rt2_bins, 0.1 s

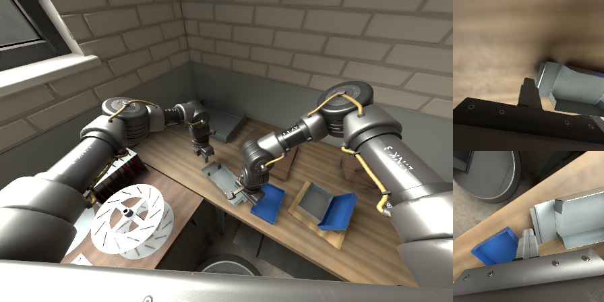R 405 -66 802, 4 3 -100, 70 71 5, 0. L 605 137 802, -3 -4 -100, -70 -71 5, 0. Base. Head 3 49. Camera 128 4 1425, 66 3 -75, 5 -100 0

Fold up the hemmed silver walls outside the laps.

0 128 128 123 128 128 128 255 127 127 122 128 128 128 255 128 128 128 128 128
